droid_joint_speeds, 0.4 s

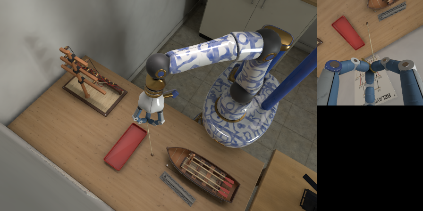R joints 16 9 -27 92 18 71 -75, 443 -250 398, 28 5 -96, 84 46 27, 6, tips 0 -11 132, 10 5 132, -10 5 132. Torso joints 592. Base. Camera 723 -68 1152, -42 -21 -88, -54 84 6

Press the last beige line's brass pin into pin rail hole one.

[0.23, -0.13, -0.09, 0.18, -0.01, -0.07, -0.79, 1.00, 0.000, 0.000, 0.000, -0.001, 0.003, -0.002, 0.000, 0.000, 0.000, 0.000, 0.000, 0.000, 0.000]
